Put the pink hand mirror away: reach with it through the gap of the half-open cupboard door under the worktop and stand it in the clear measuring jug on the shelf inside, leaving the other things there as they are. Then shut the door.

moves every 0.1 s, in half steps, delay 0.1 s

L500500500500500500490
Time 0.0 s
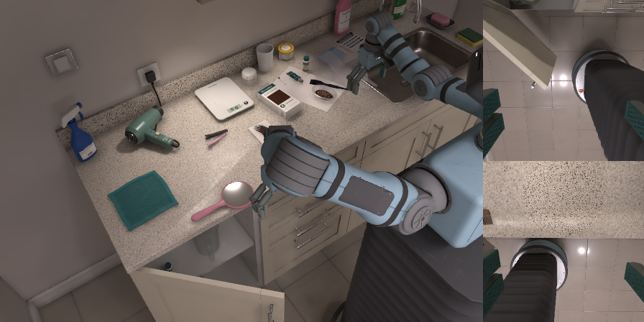C549 R589745542500600500585500553120e620707494 L509733415500600500584500554120e513640366

R504514498 L498502500502504500500
R509536495 L496506502506512501480
R515560487500502502500 L493512505508518503500
R524578482502502502500 L489514507510520503488
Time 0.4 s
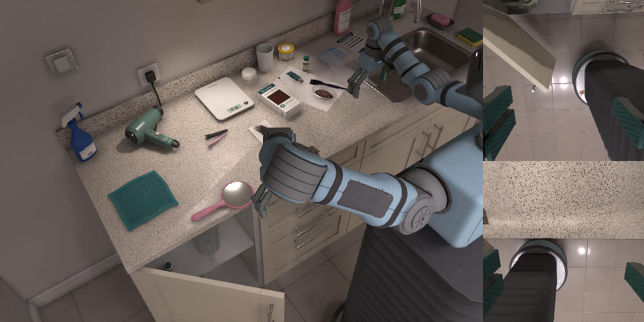C549 R591753541499600500585501553120e622714492 L508734416500600503588499547100e511643364

R532588477502502502500 L489516509512522503500
R535588471 L491516511512524505487
R538586463502500502500 L491516511513526507500
R542582458 L489516513515526507487
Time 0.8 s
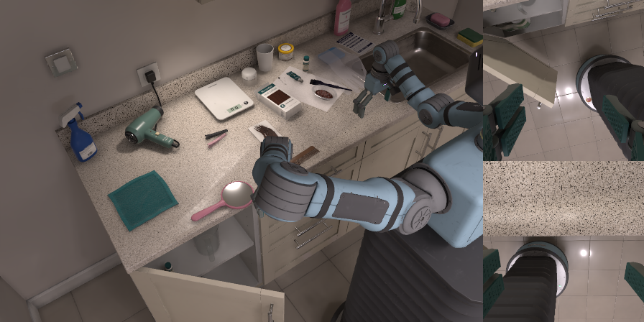C549 R598772535498600502585501552120e629733485 L505738418498599513596498529080e507651358

R547578452502500500500 L491516515515526507500
R547574446 L491516515513526509487
R545564444 L493514515513522509500
R547558444500498500500 L494514518513520509488
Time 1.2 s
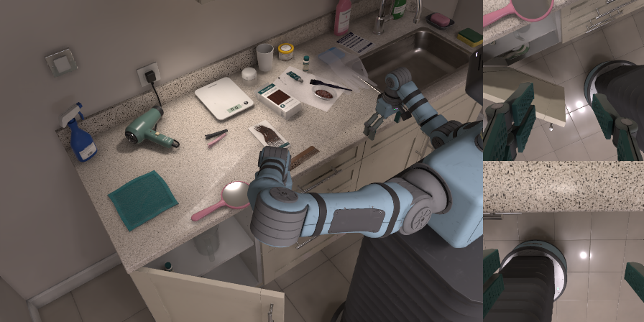C549 R608788523497600503585501552120e640748472 L503742421497597524599501510060e504661353

R541544454 L496510516513518509500
R527528464500498498500 L497508514511514507500
R514516479 L497506510508508505500
R505506492
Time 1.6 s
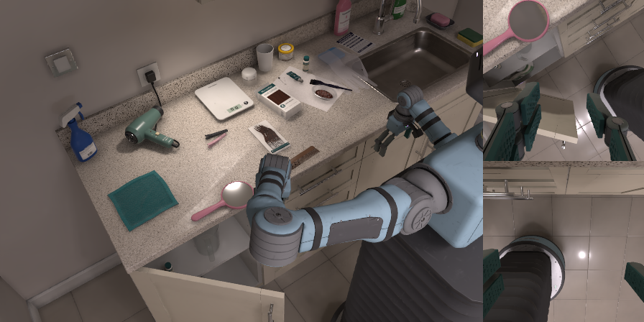C549 R615795515497600505584500554120e647754463 L503744424495595532600505500051e503668350

hold
hold
L500500502500502502500
L497502506504508504500
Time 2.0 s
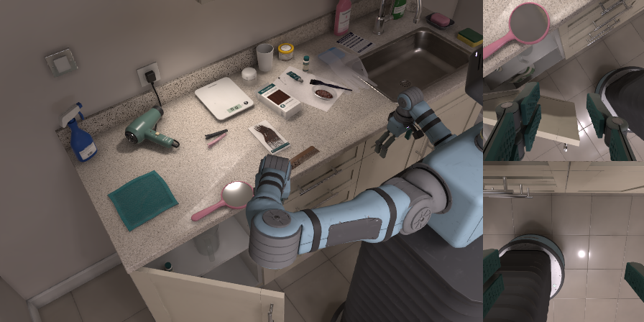C549 R615795515498600504584500554120e647754464 L502744425494594533600506499051e503668350

L497506512509514507500
L494510522515518511500
L493512527521522516500
R500500500 L493510531522524520500
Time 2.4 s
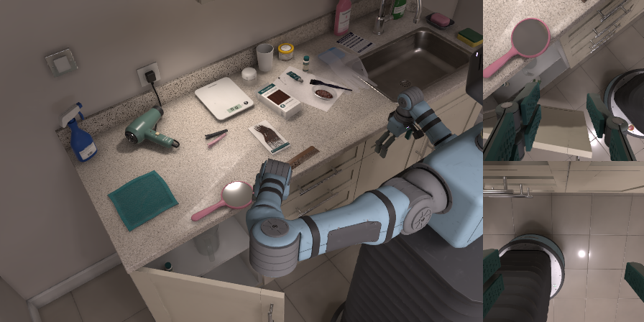C549 R615795515498600504584500554120e647754464 L501746429492590543598515486051e502679346

L495508534522524522500
L497504534522524522500
Re502500498 L497502536522520524500e507550491
L497498536522518526500e511574489
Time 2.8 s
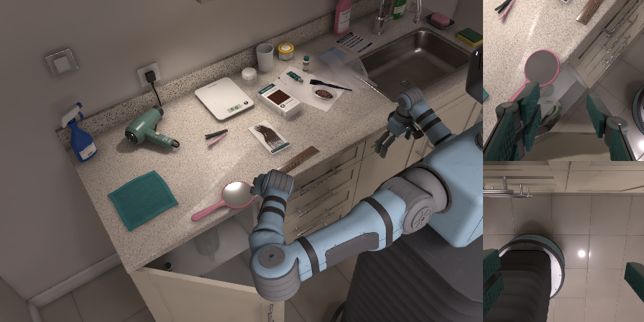C549 R615795515498600504584500554120e647753463 L500747435488581557592531475051e503689344

L498500538522516526500
L496490538523514528500
L497490536523512530500
L497488534521510532500
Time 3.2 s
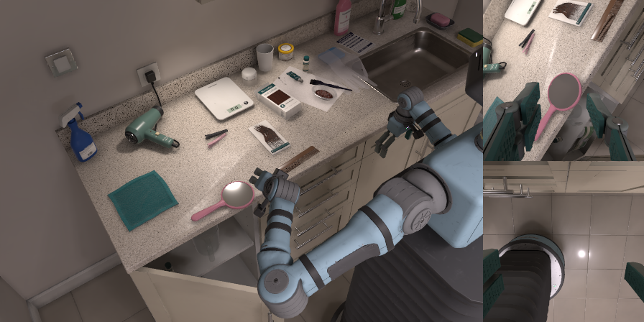C549 R615795515498600504584500554120e647754464 L499746444479565573578556472051e508710342

L497484532521508532500
L497480530519504532500
L495478528519502534500
L494476524519498536500
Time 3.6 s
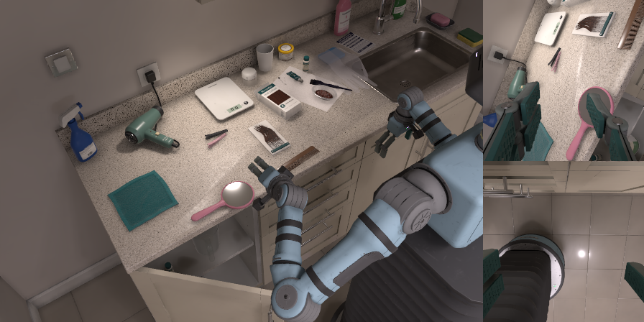C549 R615795515498600504584500554120e647754464 L498742451469547582560577478051e515727345

L494474520517496536500
L493470515515492534500
L493468511515490536500
L493468507513486535500
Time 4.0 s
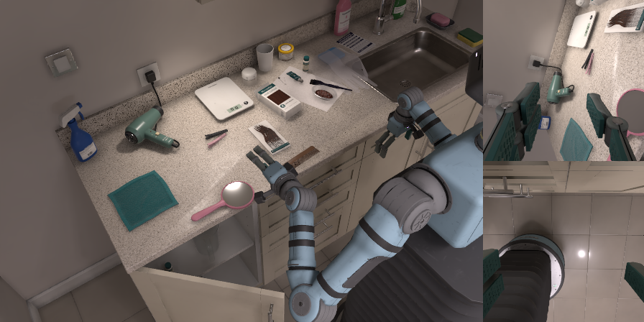C549 R615795515498600504584500554120e647754464 L496736454455527585538592490051e526741350

L492468503509484533500
L492468497507480533500
L493468493505476531500
L493470489503476528500
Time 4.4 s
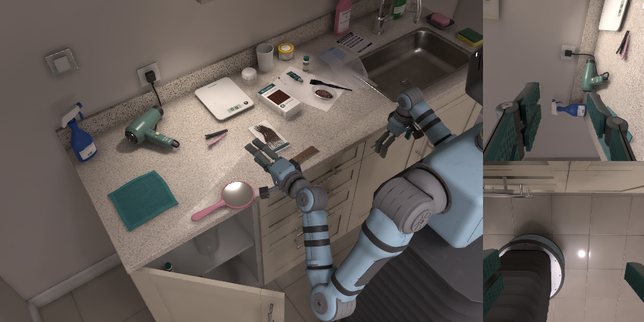C549 R615795515498600504584500554120e647754464 L495729454439510578515599499051e540753358

L493474487502476524500
L495482487500480518500
L497488490499486512500
L499494494499492506500
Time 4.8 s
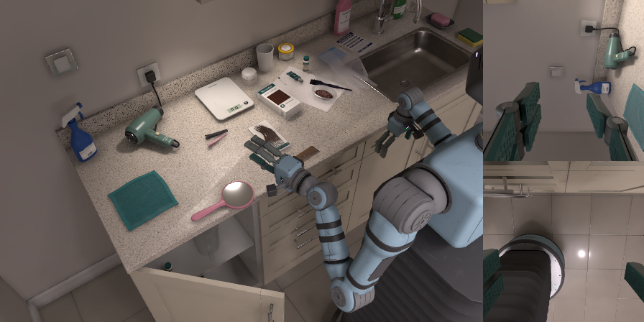C549 R615795515498600504584500554120e647754464 L494724452427501569501600500051e551758365

hold
hold
hold
R500502500 L500502500
R500508500e502508498 L500508500e498506498
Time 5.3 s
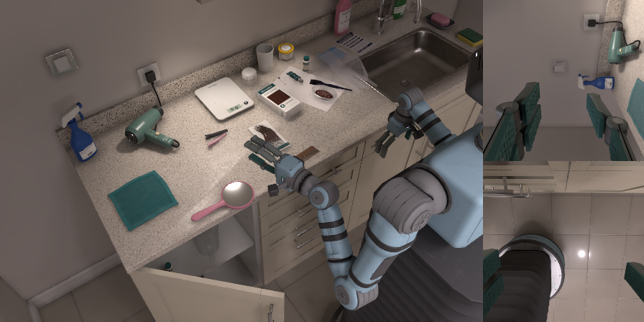C549 R615795515498600504584500554120e647754464 L493724451426500568500600500051e552759366

R500516500e502516498 L500516500e496516498
R500524498e502528500 L500524500e496526500
R500530500e500534500 L500530500e496534502
R500538500e500540500 L500540500e498540500
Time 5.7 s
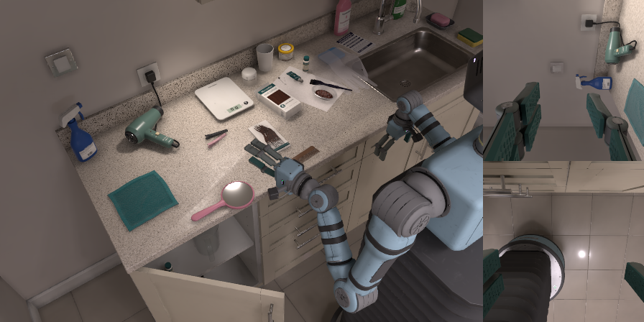C549 R615800515497600504584500554120e647757463 L493728451426500568500600500051e552762366

R500546500e502544498 L500548500e502544498
R500550500e502544498 L502548500e504542496
R500546500e502542498 L502546500e502540496
R500540500e500542498 L500542500e498540498
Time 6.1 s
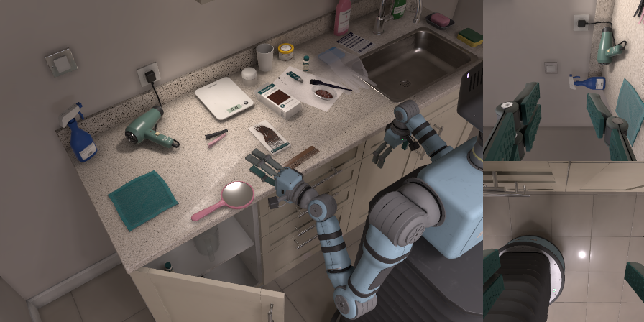C549 R615810515498600504584500554120e647766463 L493739451426500568500600500051e553771365

R500538500e500542500 L500538500e496540500
R500542500e500542500 L500540500e498542500
R500538500e500542500 L500538500e498540502
R500540500e502542500 L500540500e498540500
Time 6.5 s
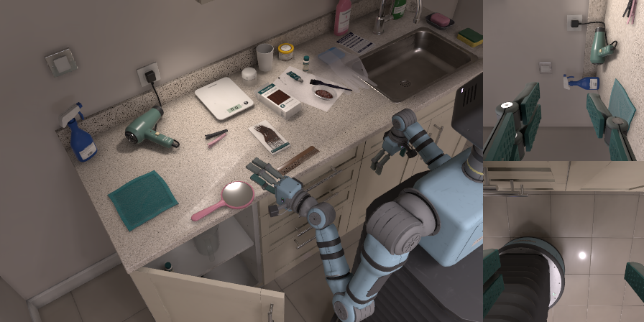C549 R615820515498600504584500554120e647778463 L493749451426500568500600500051e553782365

R500540500e500542500 L500540500e498542500
R500540500e500542500 L500542500e498542500
R500542500e500542500 L500542500e500542498
R500540500e502542500 L500540498e500540498
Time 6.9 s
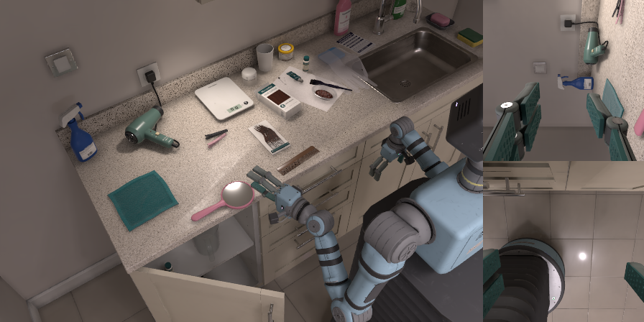C549 R615829515498600504584500554120e647785463 L493758451426500568500600500051e553789365

R500536500e500540500 L500538498e498540500
R500540500e500542500 L500542500e500542500
R500544500e500542500 L502542500e500542500
R500540500e502542500 L502538500e498540500
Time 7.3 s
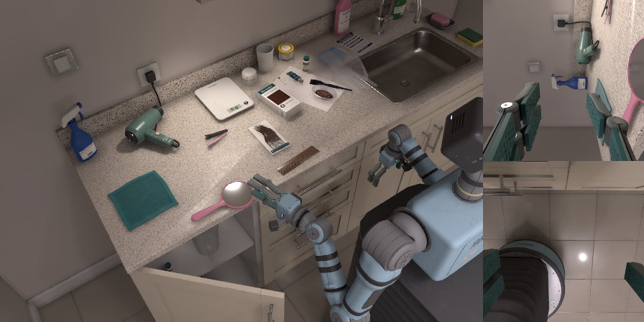C549 R615839515498600504584500554120e647796463 L493768451426500568500600500051e553801365

R500538500e502540500 L500538500e498540500
R500540500e502540500 L500540500e498540500
R500542500e500542500 L500542500e500540500
R500542500e500542500 L500542500e500542500
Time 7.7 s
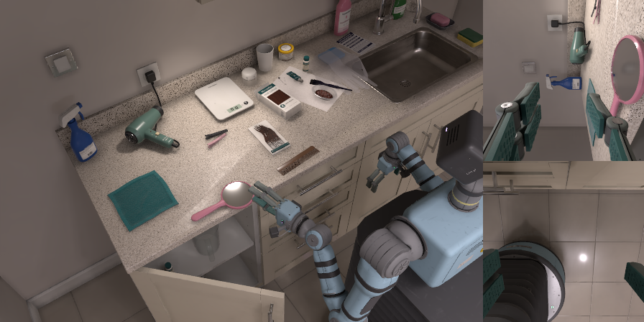C549 R615848515498600504584500554120e647805463 L493777451426500568500600500051e553810365

R500540500e502542500 L500542500e500540500
R500540500e502542500 L500540500e498540500
R500540500e502542500 L500540500e498540500
R500540500e500540500 L500540500e498540500
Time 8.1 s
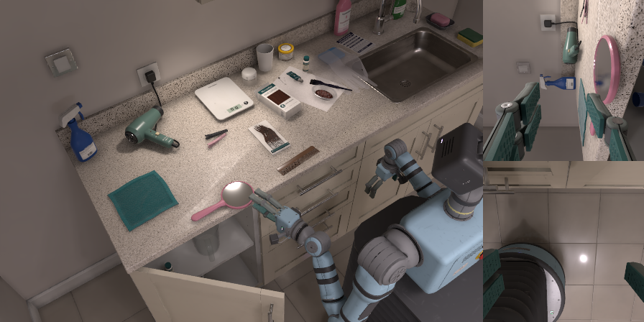C549 R615857515497600504584500554120e647814463 L493786451426500568500600500051e553819365

R500540500e500542500 L500540500e498540500
R500534500e500540500 L500534500e496540504
R500526500e500538502 L500526500e491538505
R500520500e500526502 L502518500e494526503
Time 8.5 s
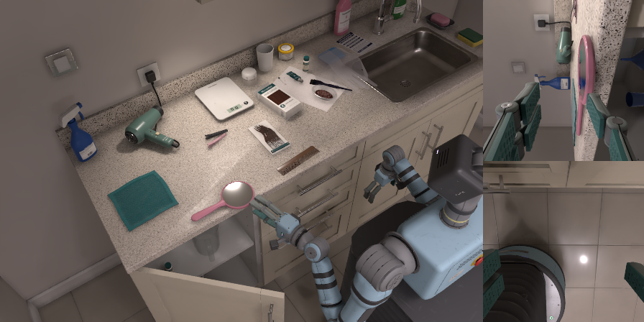C549 R615864515497600504584500554120e647823463 L493793451426500568500600500051e552827366

R500510500e500512500 L502510500e500512500
hold
L500502500
hold
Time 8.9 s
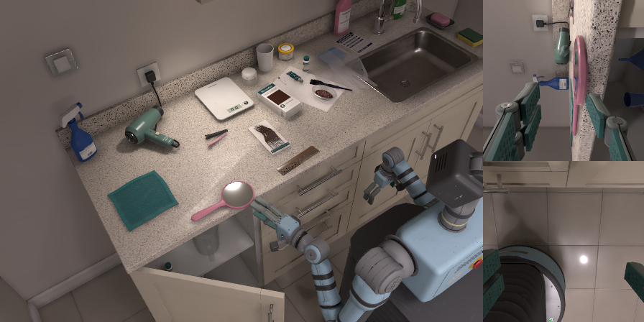C549 R615865515498600504584500554120e647824464 L493794451426500568500600500051e552829366

hold
L493516505
L489528513500500500497
L484528517
L482520520500500500488
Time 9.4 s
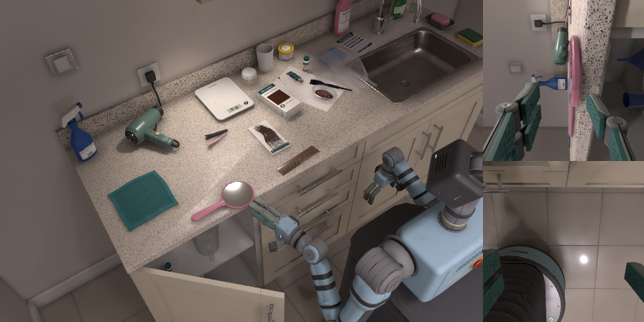C549 R615865515498600504584500554120e647824464 L492798453426500568500600500048e553829367

L480512520
L482508518500498500492
L484504517
L487502513
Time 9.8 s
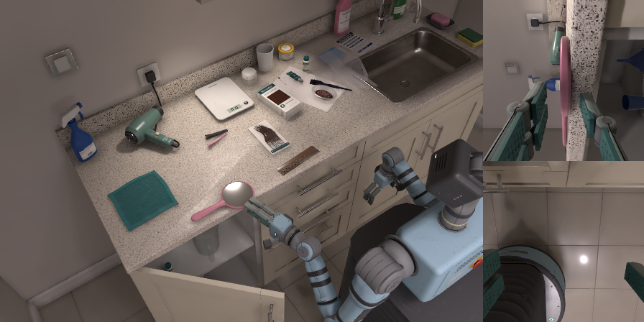C549 R615865515498600504584500554120e647824464 L487800458426499567500600500032e552830372

L491500507
hold
L500500498
L500500498498500500490
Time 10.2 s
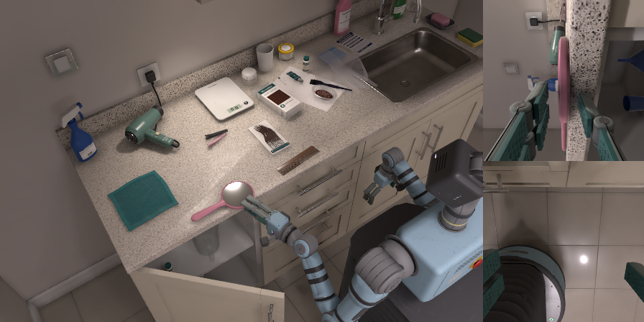C549 R615865515498600504584500554120e647824464 L486801459426500567500600500032e550829373

L500500500
hold
hold
L500500500500500500478
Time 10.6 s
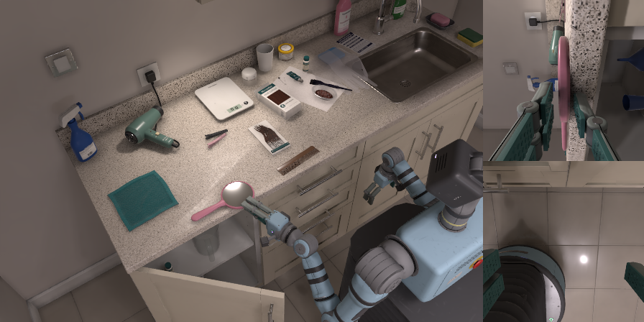C549 R615865515498600504584500554120e647824464 L486800459426500567500600499022e550829373

hold
hold
hold
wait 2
L507500489
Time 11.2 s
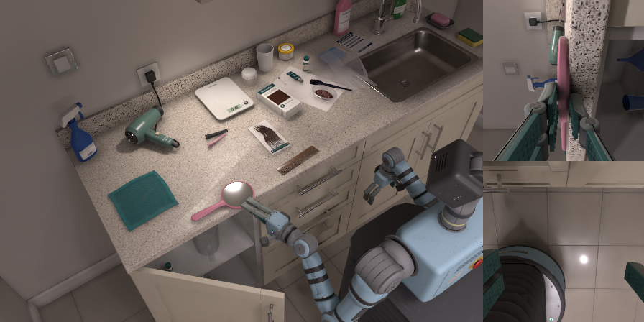C549 R615865515498600504584500554120e647824464 L486800459426500567500600499012e550829373

L514500479
L516500477
L512498481500500500516
L507498489
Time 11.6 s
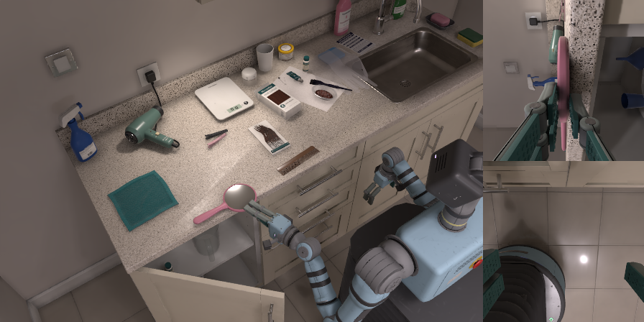C549 R615865515498600504584500554120e647824464 L488801455426500567500600500012e552829367

hold
hold
L498500502
L493500509
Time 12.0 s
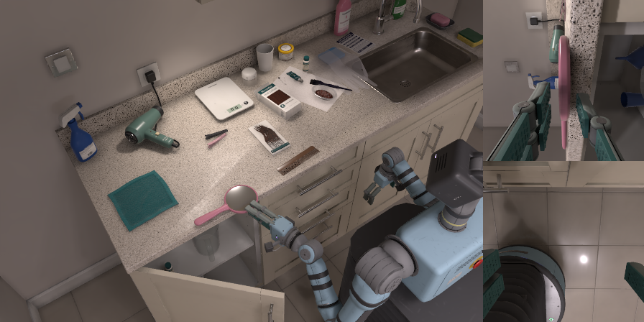C549 R615865515498600504584500554120e647824464 L489800454426500567500600500028e552829367

L488500519
L488502521
L490500519
L493500509
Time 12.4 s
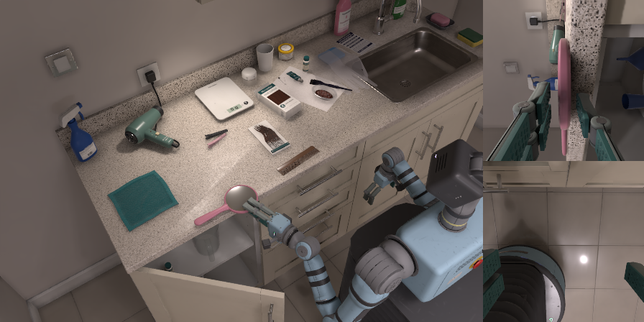C549 R615865515498600504584500554120e647824464 L486801458426500567500600500028e551829372

hold
hold
L502500500500500500472
hold
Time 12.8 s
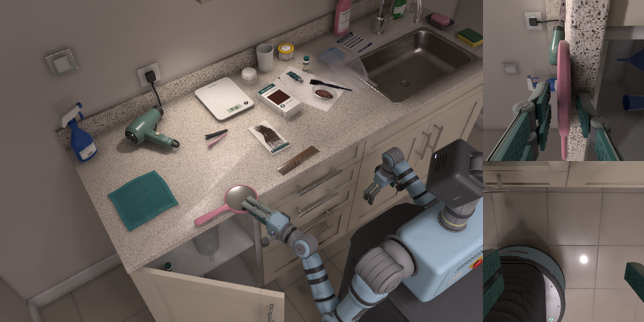C549 R615865515498600504584500554120e647824464 L486801459426500567500600500028e550829372

hold
hold
hold
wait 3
L503488492
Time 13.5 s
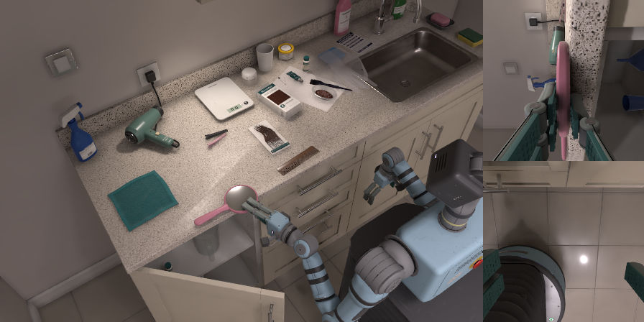C549 R615865515498600504584500554120e647824464 L486801459426500567500600500012e551829372

L510478481504498500500
L518480462510496503500
L525492446518494504500
L532506433522494502500
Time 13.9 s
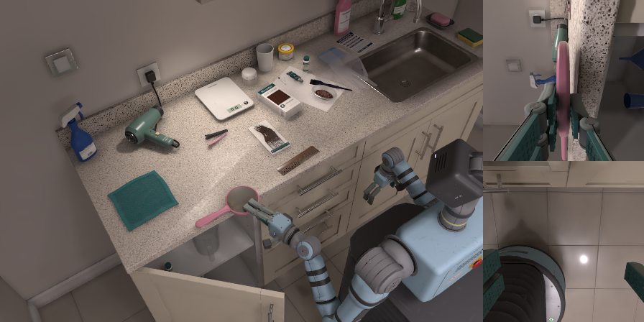C549 R615866515498600504584500554120e647824464 L489798453425497565500600504012e553829364

L533518429524492500500
L528538442522494496500
L522554460519498492500
L512554479513500489500
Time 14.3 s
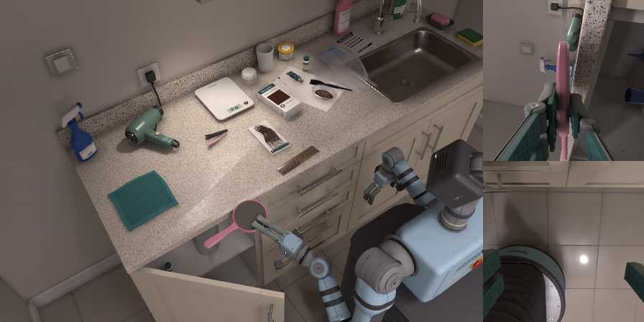C549 R615865515498600504584500554120e647824464 L495804439422488561501598521012e564826350

L505542492507500491500
L500524498
L500508500
L500500500502500500500
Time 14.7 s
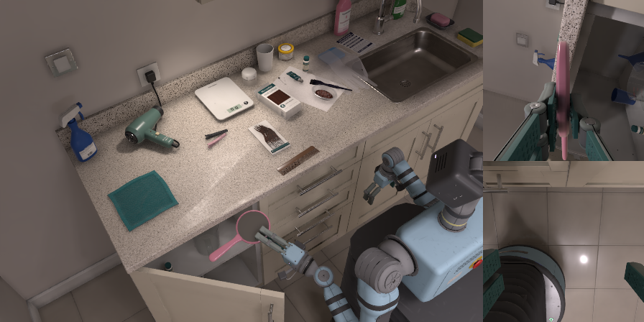C549 R615865515498600504584500554120e647824464 L496811437421489561506597525012e567826349

hold
hold
L497520506502502496500
L491544515507502491500
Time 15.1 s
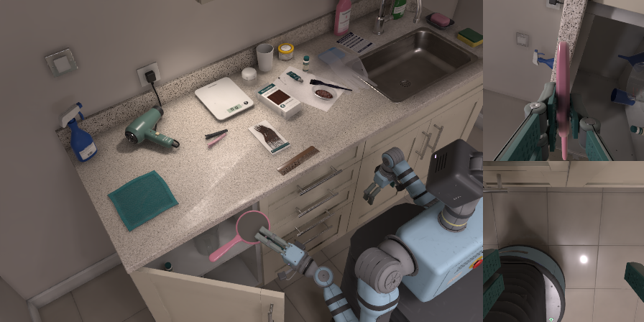C549 R615865515498600504584500554120e647824464 L496812437421489561507596527012e567826349

L479554532511504489500
L467554549511506487500
L458548562513506485500
L455538568515506485500
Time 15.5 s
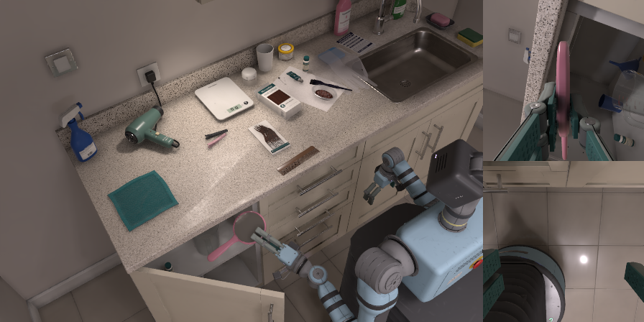C549 R615865515498600504584500554120e647824464 L490823446422490562516592535012e563829360

L455528572515506487500
L453520576515506485500
L455514576516506481500
L457512576518506480500
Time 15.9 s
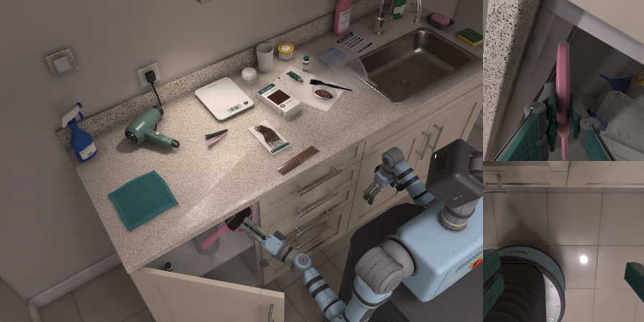C549 R615865515498600504584500554120e647825464 L480828463424490564527585545012e555830378

L462510565520506476500
L467510551521504472500
L473514530521502472500
L475520512521498472500
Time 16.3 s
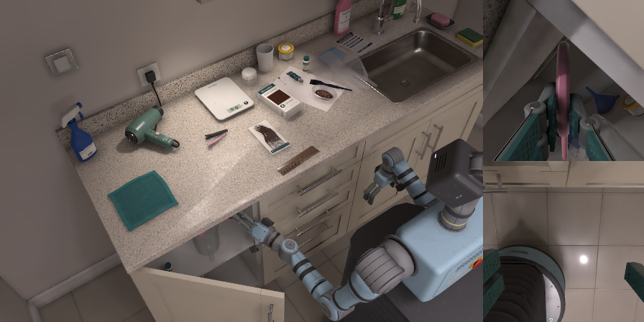C549 R615866515498600504584500554120e647824464 L472831476424494565543571556012e549828390

L468528499519494470500
L462534496517492469500
L460540498513492469500
L458540500509492471500
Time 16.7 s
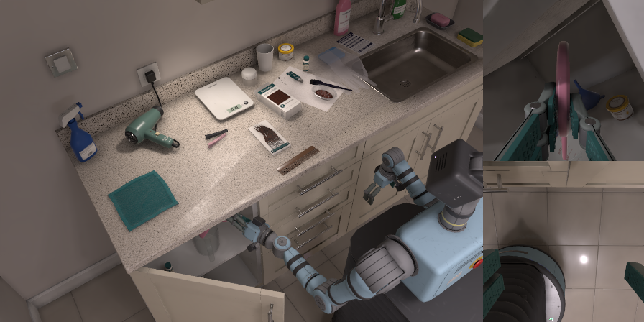C549 R615865515498600504584500554120e647824464 L465838476422503562555551566012e544826393

L460536500506490474500
L464532501506490478500
L468528501504492480500
L472526501502494480500
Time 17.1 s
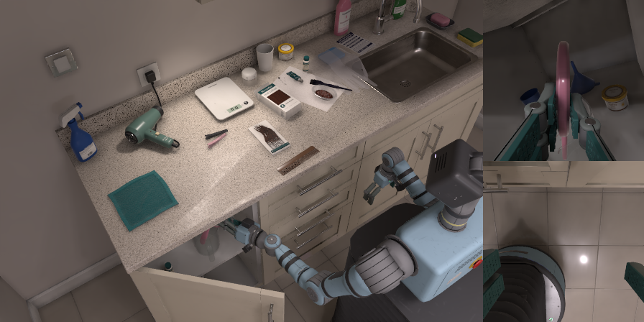C549 R615865515498600504584500554120e647824464 L456846477419515557558537572012e539822399

L476524502502494482500
L478520500503494486500
L482514498503494490500
L488510499501496492500
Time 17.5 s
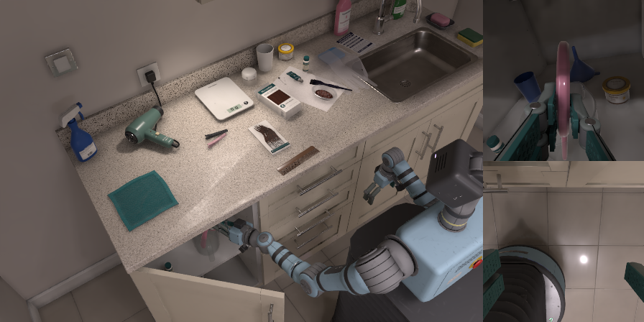C549 R615865515498600504584500554120e647824464 L451851477419523554559528576012e535818403

L494504499501498494500
L498500500
hold
hold
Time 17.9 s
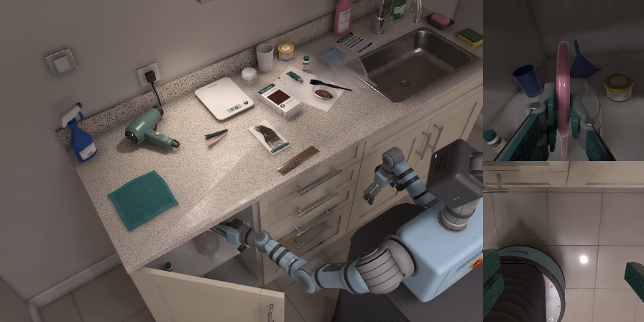C549 R615865515498600504584500554120e647824464 L450852477419526553559526577012e534817404

L500502500500500500530
hold
hold
hold
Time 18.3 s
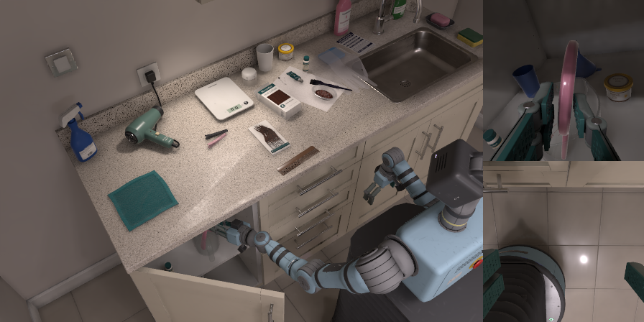C549 R615865515498600504584500554120e647824464 L450852477419526553559526577038e534817404

L502498498
L515494489
L530488481
L541484474
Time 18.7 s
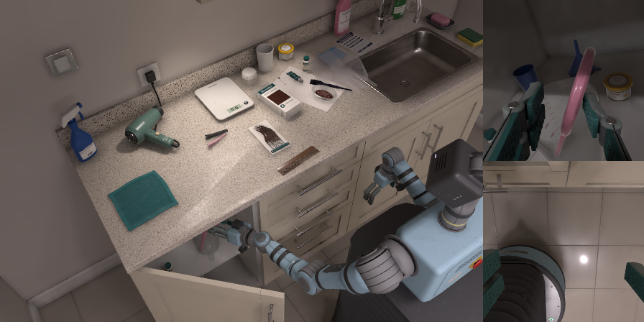C549 R615866515498600504584500554120e647824464 L452851476419526553559526577042e537821400

L547484468500500500500
L548482458
L547480448502498500500
L542478436502496500500
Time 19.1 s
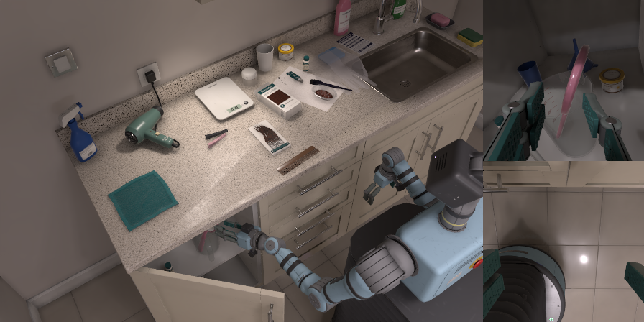C549 R615866515498600504584500554120e647824464 L461848469420527553559526576042e543826390

L537476423502494498500
L534474421500494496500
L529476428
L521482450500496498500
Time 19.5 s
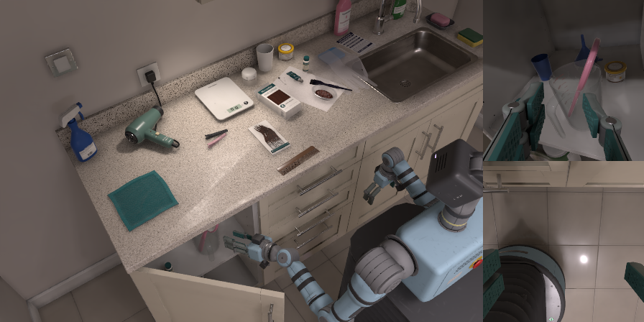C549 R615866515498600504584500554120e647824464 L470843453419529551557524578042e548829373

L515486465
L508492483500498500500
hold
hold
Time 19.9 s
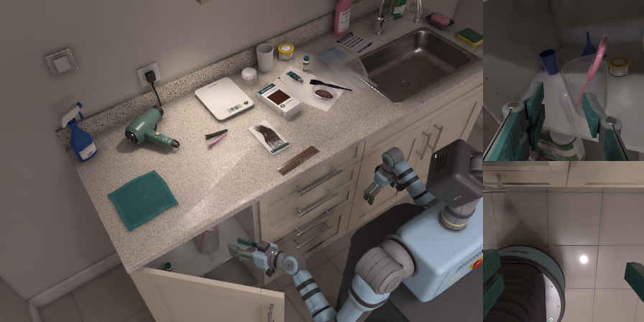C549 R615865515498600504584500554120e647824464 L473840445419530550557523579042e549828364

L508490479500498498490
L520478456498498496471
L528468436495498493500
L531460425493496489469
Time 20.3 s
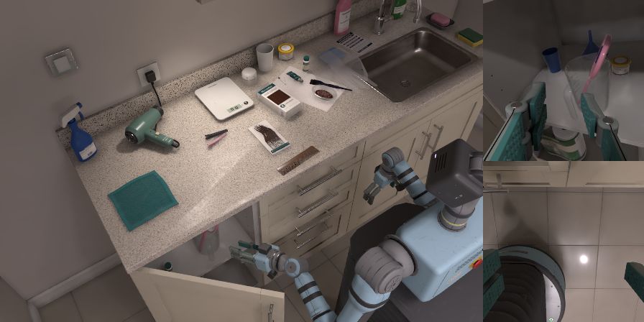C549 R615866515498600504584500554120e647824464 L476837438419533549557523579023e547824354

L525452424489494485500
L512448433486494483500
L484446452482490480500
L454448472478486480500
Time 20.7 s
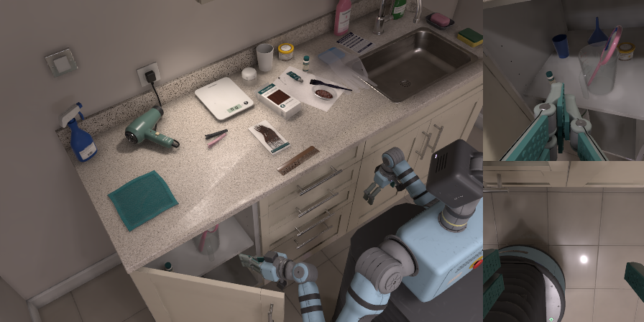C549 R615865515497600504584500554120e647824464 L481827423422546543557523579000e527806339

L438442478476484480500
L436438480478482480500
L436436472478480478500
L441438460478480478500
